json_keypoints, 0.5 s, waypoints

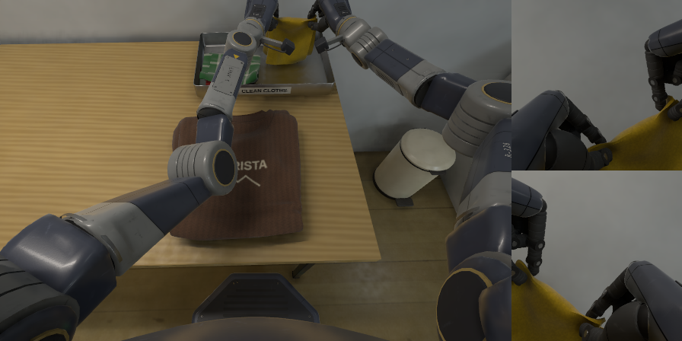R 835 -160 959, 70 32 -64, 62 19 76, 1, tips 18 31 124, 17 49 125, 6 45 63, -11 43 56, -22 42 51. L 825 -55 962, 71 -29 -64, -62 16 -77, 0, tips 17 -37 125, 16 -55 127, 7 -45 63, -11 -43 56, -22 -42 51. Base. Head 0 60. Camera 102 -1 1366, 49 0 -87, 0 -100 0
{"right": {"points": [751.5, -198.3, 1036.5, 828.3, -161.8, 951.1, 841.5, -157.8, 967.4], "thumb": [18.1, 30.7, 123.6], "index": [17.4, 49.4, 125.1], "middle": [6.0, 44.9, 62.7], "ring": [-10.5, 43.3, 55.7], "little": [-21.9, 41.9, 50.9]}, "left": {"points": [739.6, -20.2, 1039.1, 818.8, -53.2, 954.6, 831.3, -56.3, 969.9], "thumb": [17.4, -36.7, 124.7], "index": [16.5, -54.7, 126.5], "middle": [6.5, -45.0, 62.7], "ring": [-10.5, -43.4, 55.6], "little": [-22.1, -42.0, 50.9]}, "base": [0.0, 0.0, 0.000], "head": [0.000, 1.050]}

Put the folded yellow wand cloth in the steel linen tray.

{"right": {"points": [734.8, -197.7, 1034.6, 810.9, -161.8, 948.4, 823.6, -158.1, 963.5], "thumb": [16.8, 45.7, 119.0], "index": [20.4, 30.2, 116.0], "middle": [6.0, 44.6, 63.3], "ring": [-10.7, 43.6, 55.4], "little": [-21.3, 41.5, 51.3]}, "left": {"points": [729.3, -18.0, 1035.1, 806.9, -51.4, 949.2, 819.6, -54.7, 964.3], "thumb": [16.6, -54.6, 118.0], "index": [19.2, -33.8, 118.1], "middle": [6.6, -44.3, 62.8], "ring": [-10.7, -43.7, 55.3], "little": [-21.7, -42.0, 51.0]}, "head": [-0.001, 1.051]}
